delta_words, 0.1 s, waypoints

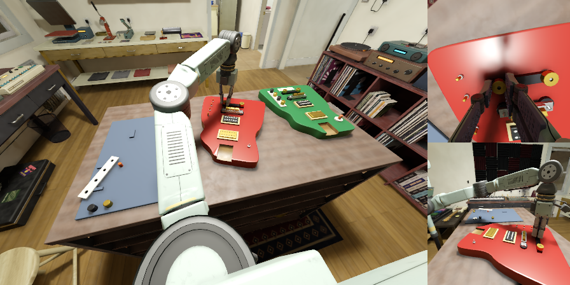R 58 391 639, 0 100 0, 94 0 -35, 22. Base. Head -14 48. Camera 465, 0 74 67, 100 0 0

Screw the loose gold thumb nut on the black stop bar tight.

R right 1 cw 27 close 22 B500500500 E504500
